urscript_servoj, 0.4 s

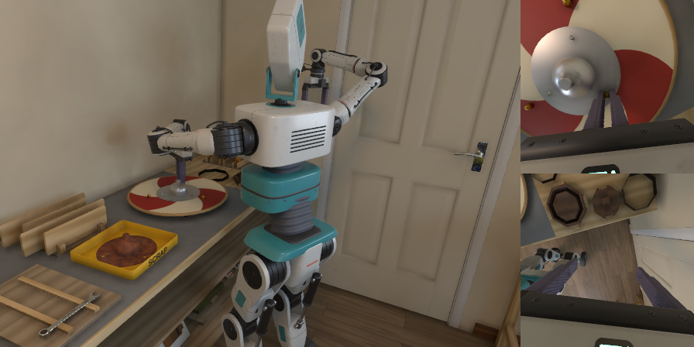R joints 16 126 -3 99 127 -98 6, 316 -478 359, 0 0 -100, 0 -100 0, 128. L joints 77 15 -82 62 -103 88 135, 569 98 45, 0 0 -100, 100 -3 0, 12. Torso joints 381. Base. Camera -810 904 684, 68 -64 -35, -67 -74 5
servoj([0.2733, 2.1985, -0.0508, 1.7328, 2.2158, -1.7076, 0.1033]) # right
rq_move(0) # right
servoj([1.3432, 0.2582, -1.4325, 1.0766, -1.8020, 1.5359, 2.3526]) # left
rq_move(231) # left
set_torso([0.381])
set_base([0.000, 0.000, 0.0000])

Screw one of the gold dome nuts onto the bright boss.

servoj([1.3675, 0.2610, -1.4794, 1.0772, -1.7631, 1.5113, 1.4364]) # left
rq_move(255) # left
set_base([0.000, 0.000, 0.0002])
